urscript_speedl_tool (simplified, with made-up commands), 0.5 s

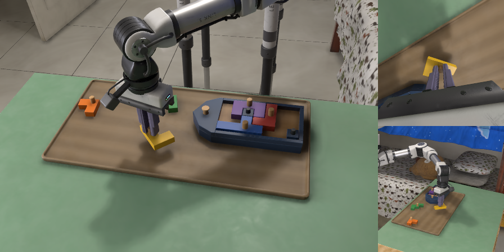R -122 586 598, -1 100 -2, -88 0 47, 11. Camera 654, -4 70 71, 100 6 0

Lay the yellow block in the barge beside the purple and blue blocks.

speedl(in_tool([-0.187, -0.142, -0.071, 0.00, -0.01, 0.94]), a=5)
rq_move(240)
